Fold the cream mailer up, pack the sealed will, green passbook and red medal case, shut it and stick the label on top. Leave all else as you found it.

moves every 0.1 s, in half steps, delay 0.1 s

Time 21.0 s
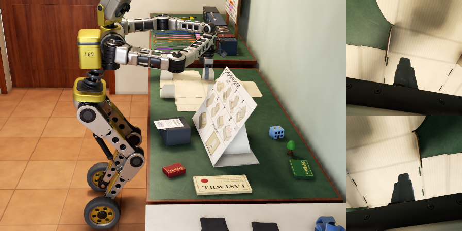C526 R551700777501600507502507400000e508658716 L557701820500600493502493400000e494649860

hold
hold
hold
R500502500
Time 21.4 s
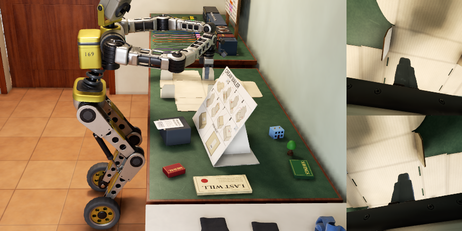C526 R551700777500600507502507400000e508658716 L557701821500600493502493400000e494649860

R497502502500500500528 L500500500500498500540
R484506516502500496500 L502500503501486502540
R472508531505500492500 L505498509503470501540
R464510537506498490500 L504498511503462501540e498492504
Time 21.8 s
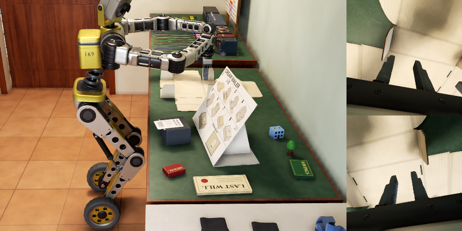C526 R548702780503600509502509400028e508659716 L557700821500600494513494401050e494649860

R462510539506498490500e496520498 L504498511501462502530e497490502
R462512539506500490500 L503498510501462502500
R464512537506500490500 L503498510501462502500
R464508537507498489500 L504498511501462502500
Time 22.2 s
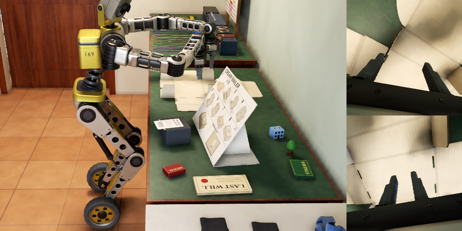C526 R540704788511599513504512401028e507663716 L558700824501600495540495409080e493647860

R462510539507498489500 L504498511501462502500
R462510539506500490500 L503500510503464501500
R462510539507500491500 L503500510503464501500
R464512537506498490500 L504498511501462502500
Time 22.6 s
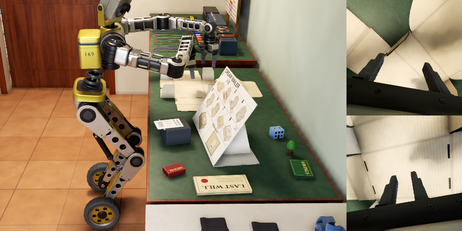C526 R532706796518597517505517402028e507665717 L559700826501600497564497423080e493647860

R464516537506498490500 L506498510501462502500
R467518538504500491500 L503498510501462502500
R470524536504500491500 L503498510501462502500
R473530537504500491500 L504500511503462501500
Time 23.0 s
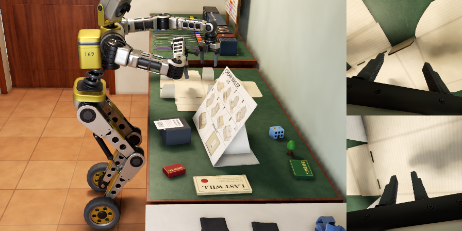C526 R525710804525595521507519402028e507668722 L560699828501600498583498444080e494647860

R476534535502500492500 L503500510503464501500e501490497
R481534535500500493500 L503502510501464502500
R483538534500500493500 L504502511500462500500
R486538527500500493500 L503506510501462502500
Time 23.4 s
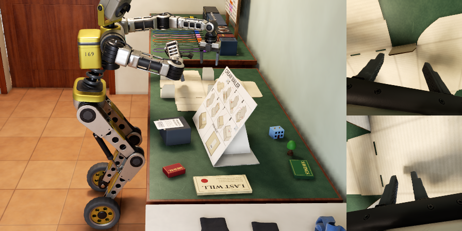C526 R521717812531593521508520402028e506672728 L560700830501600499595499469080e494646859

R489534521 L503510510503464501500
R494528510501500497500 L503526505503466501500
R498524504 L502544503500470500500
R500522500 L499562498500476500500
